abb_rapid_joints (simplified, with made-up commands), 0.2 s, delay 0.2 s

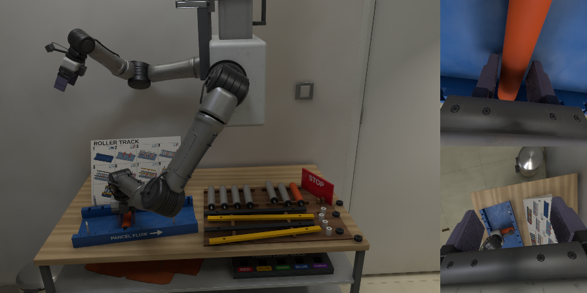R joints 77 18 -52 90 48 -107 52, 635 -90 540, 50 0 -87, 0 -100 0, 94. L joints 32 21 -68 86 38 -82 -25, 430 84 41, 0 0 -100, -99 -14 0, 40. Torso joints 520. Base. Camera 95 1270 810, -2 -93 -37, -100 4 -3
T_ROB_R: MoveAbsJ [77.3,17.6,-51.8,89.9,47.6,-107.1,51.8], v10, fine, tool0;
T_ROB_R: g_MoveTo 94.0;
T_ROB_L: MoveAbsJ [32.2,21.4,-67.6,86.4,38.0,-82.2,-24.6], v10, fine, tool0;
T_ROB_L: g_MoveTo 40.5;
Set_torso [520.2];
Set_base [0.0,0.0,0.0];

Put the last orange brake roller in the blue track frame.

T_ROB_R: MoveAbsJ [77.3,17.7,-51.8,90.1,47.6,-107.1,51.8], v10, fine, tool0;
T_ROB_L: MoveAbsJ [32.8,23.7,-66.6,96.3,39.1,-89.1,-20.6], v200, fine, tool0;
Set_base [-0.1,0.0,0.0];
